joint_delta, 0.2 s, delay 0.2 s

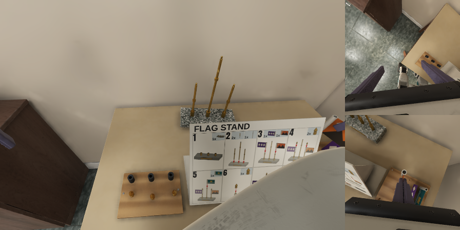R joints 111 132 -94 90 -92 84 -35, 161 -710 197, 34 -4 -94, -12 -99 0, 1. L joints 126 50 -102 109 -63 97 -102, 399 223 370, 1 0 -100, 35 -94 1, 128. Torso joints 392. Base. Head -28 46. Camera 141 -38 602, 61 -33 -72, -47 -88 0

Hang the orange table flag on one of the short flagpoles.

R508363492448545535427499 L500500500500500500500500 B500500500 E500500
